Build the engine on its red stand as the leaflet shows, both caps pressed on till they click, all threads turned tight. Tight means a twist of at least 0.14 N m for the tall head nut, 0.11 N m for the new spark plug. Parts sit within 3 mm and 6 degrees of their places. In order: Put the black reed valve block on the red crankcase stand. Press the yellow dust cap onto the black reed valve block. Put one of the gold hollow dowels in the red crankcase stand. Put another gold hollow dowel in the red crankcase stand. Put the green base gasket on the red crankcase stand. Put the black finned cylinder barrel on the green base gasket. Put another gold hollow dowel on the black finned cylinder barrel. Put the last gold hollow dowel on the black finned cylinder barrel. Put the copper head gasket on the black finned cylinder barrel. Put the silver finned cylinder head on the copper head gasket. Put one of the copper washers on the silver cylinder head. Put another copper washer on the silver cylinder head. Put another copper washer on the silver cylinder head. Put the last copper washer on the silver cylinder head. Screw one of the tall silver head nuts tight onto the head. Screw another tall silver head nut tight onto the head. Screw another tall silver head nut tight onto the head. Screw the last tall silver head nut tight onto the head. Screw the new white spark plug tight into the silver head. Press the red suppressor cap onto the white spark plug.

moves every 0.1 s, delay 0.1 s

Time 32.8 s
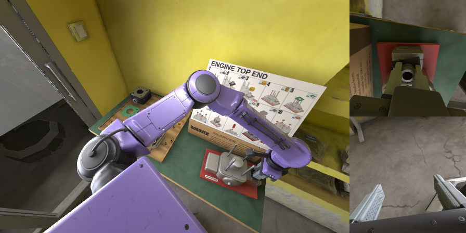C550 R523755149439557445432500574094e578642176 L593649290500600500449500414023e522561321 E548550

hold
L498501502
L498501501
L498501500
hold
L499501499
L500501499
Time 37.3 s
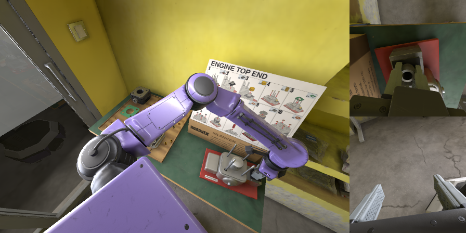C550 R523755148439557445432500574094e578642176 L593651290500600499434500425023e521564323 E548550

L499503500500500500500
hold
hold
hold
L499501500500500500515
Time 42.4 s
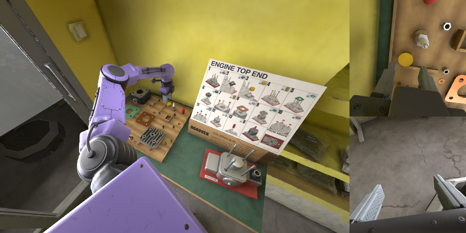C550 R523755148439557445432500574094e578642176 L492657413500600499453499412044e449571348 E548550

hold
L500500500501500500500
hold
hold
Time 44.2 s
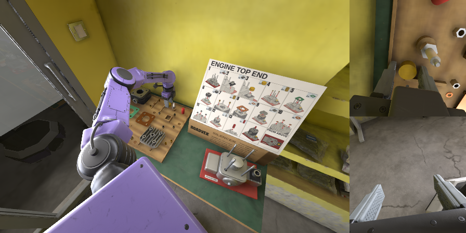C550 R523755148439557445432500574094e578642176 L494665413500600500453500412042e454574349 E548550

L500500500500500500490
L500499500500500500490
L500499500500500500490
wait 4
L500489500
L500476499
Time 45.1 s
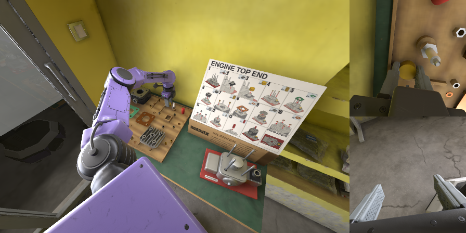C550 R523755148439557445432500574094e578642176 L494665413500600500453500412032e454574349 E548550

L500457496
L501445491e474483492
L503444479
R500500500 L505450466
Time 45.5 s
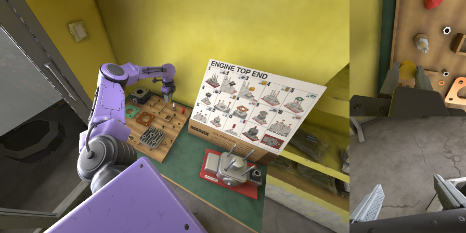C550 R523755148439557445432500574094e578642176 L494652411500600500453500412032e449570347 E548550

L508456450
L510457437
L512456429
L512455426499501500500
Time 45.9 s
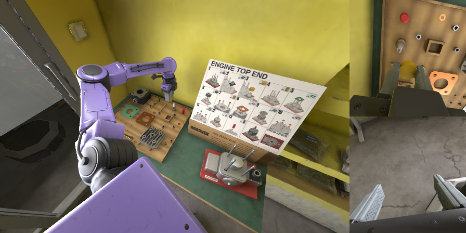C550 R523755148439557445432500574094e578642176 L497638396500600501453501412032e435568342 E548550

L512455425
L512455425
L512455425
L513456426
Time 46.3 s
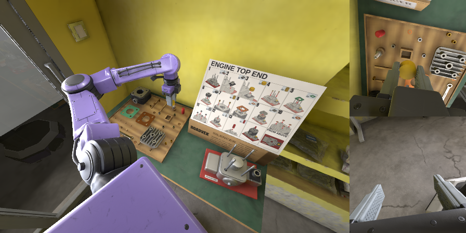C550 R523755148439557445432500574094e578642176 L501623372501600501452501412032e425573337 E548550

L520461428499501501500
L529468432
L543478438e530458514
L555487443e545449517
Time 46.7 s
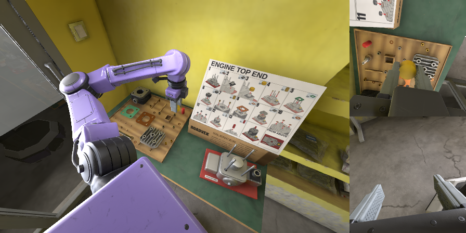C550 R523755148439557445432500574094e579642176 L508611350500600501452501412032e425571337 E548550

L565494446
L571498448499501500500
L574500449
L575501450499501499500e582459501
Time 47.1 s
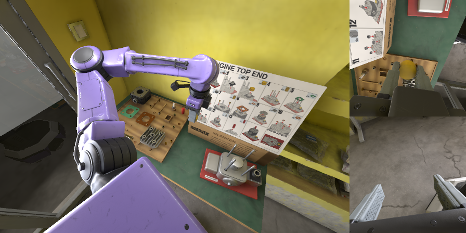C550 R523755148439557445432500574094e579642176 L527608333499600501452500413032e441554342 E548550

L575501449499501498500e584468495
L575501449e584476489
L575500449499501498500e584482482
L575500449e583489476
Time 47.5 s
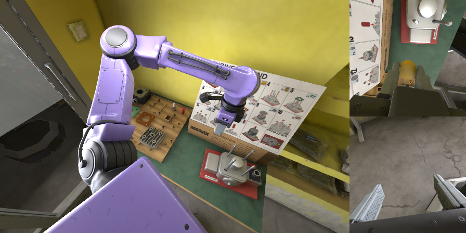C550 R523755148439557445432500574094e578642176 L551608318499600501451500413032e468541341 E548550

L575500449499501499500e580495470
L575501450499501499500e578500465
L571505452e572506462
L565510456e564512463
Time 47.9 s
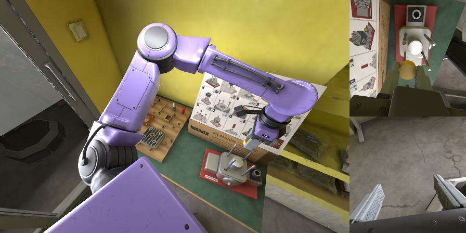C550 R523755148439557445432500574094e579642176 L574608303499600500450500413032e494538332 E548550

L552520464
L538531473
L523545484
L512554492e519528498
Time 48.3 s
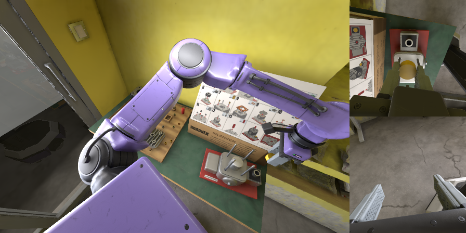C550 R523755149439557445432500574094e578642176 L591615292499600500450500414032e513542322 E548550

L504556497
L501552498
L500541499
L500528499
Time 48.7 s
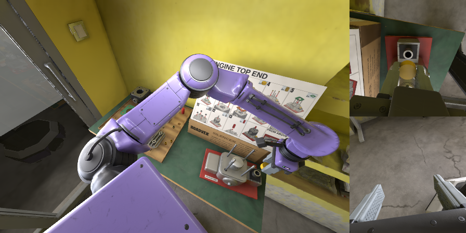C550 R523754148439557445432500574094e578642176 L593632290499600500450500414032e518550321 E548550

L500515500
L500507500
hold
L500501500
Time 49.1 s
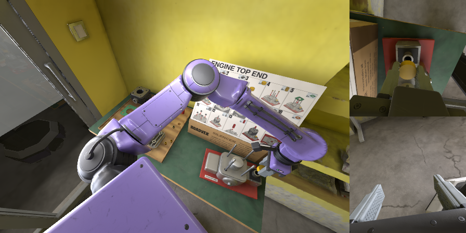C550 R523755148439557445432500574094e579642176 L593637290500600500450500414032e520553321 E548550

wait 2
L500507500500501500500
L500514499
L499523499
L499528499e505516501
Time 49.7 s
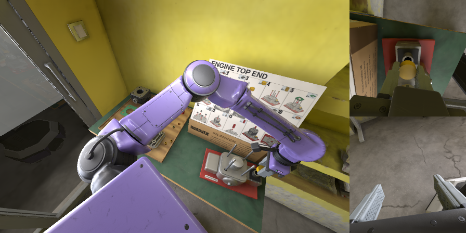C550 R523755148439557445432500574094e579642176 L593639290500600500449500414032e520554321 E548550

L499526500
L500521500
L500515500
L500512500
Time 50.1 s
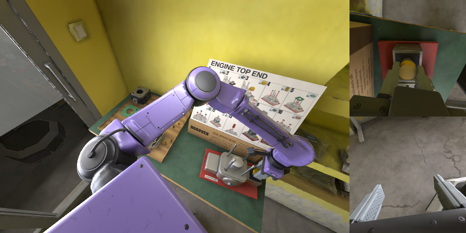C550 R523754148439557445432500574094e579642176 L592647290500600500449500414032e522559321 E548550

L500509500
L500509500
hold
hold
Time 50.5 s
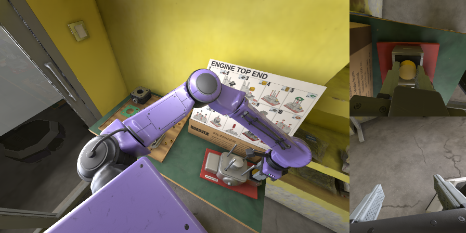C550 R523755149440557445432500574094e579642176 L593648291500600500449500414032e523560321 E548550

hold
L500506500
L500503500
L500500500
L500497500
hold
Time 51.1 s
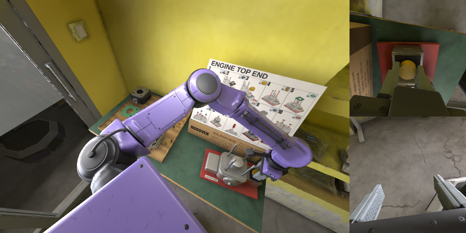C550 R523754148439557445432500574094e579642176 L593648290500600500449500414032e522559321 E548550

hold
L499498500
hold
hold
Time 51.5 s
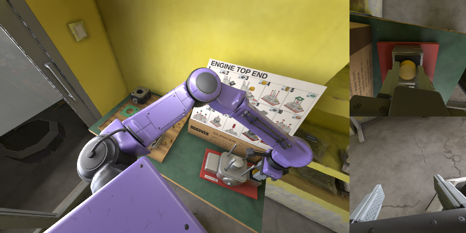C550 R523754148439557445432500574094e579642176 L593648290500600500449500414032e522559320 E548550

hold
L500496500
L500491500
L500481500
L500473500e494488502
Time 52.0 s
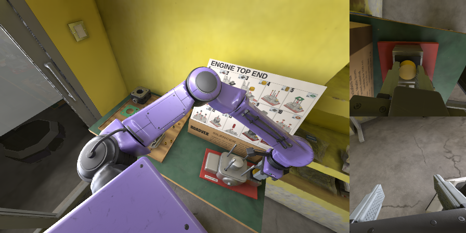C550 R523754148439557445432500574094e579642176 L593646290500600500449500414032e522558320 E548550

L500469500e493486502
L499469500e493487502
L499477500
L500486500
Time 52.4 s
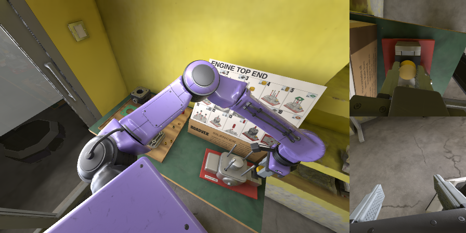C550 R523754148439557445432500574094e579642176 L593637290500600500449500414032e520554321 E548550

L500498500
L500506500
L500508500
L500506500
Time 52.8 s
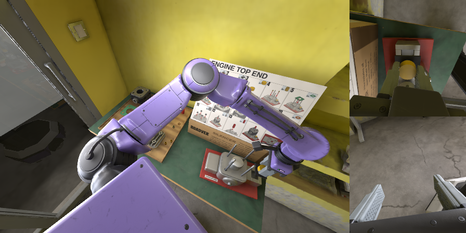C550 R523754148439557445432500574094e579642176 L592636290500600500449500414032e519553321 E548550

hold
hold
hold
L500506500
L500513500
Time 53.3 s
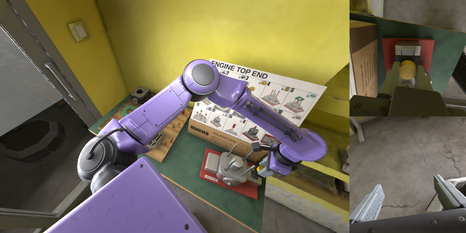C550 R523754148439557445432500574094e579642176 L593637290500600500449500414032e520554321 E548550

L500517500
L500517500
L500515500
L499515501
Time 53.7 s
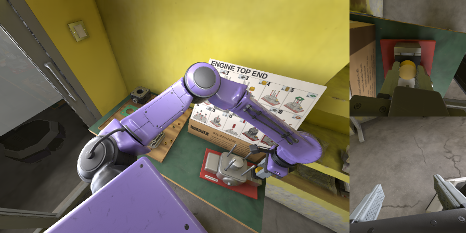C550 R523754148439557445432500574094e579642176 L593641290500600500449500414032e521556321 E548550

L499515500
L500514500
L500511500
L500508500e501507502
